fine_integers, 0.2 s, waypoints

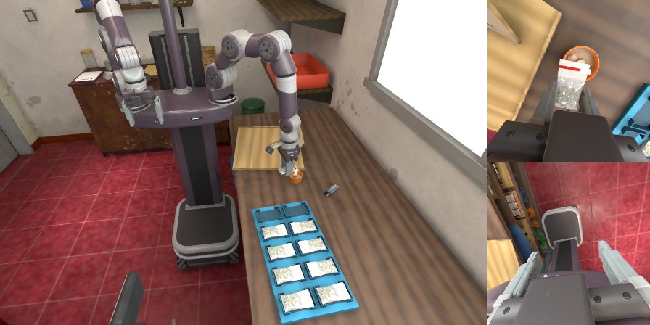R 262 -98 323, 0 0 -100, 0 -100 0, 94. L 298 427 60, -1 0 -100, 98 18 -1, 38. Base. Camera 1160 189 785, -79 5 -61, 10 99 -4
26211,-9794,32336,31395,2,-21,9400,29821,42708,5986,-20145,-24091,102,3793,0,0,0

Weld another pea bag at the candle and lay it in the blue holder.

26229,-9792,32330,31396,2,-7,9400,31038,42925,5984,-20147,-24109,78,3246,-11,7,1
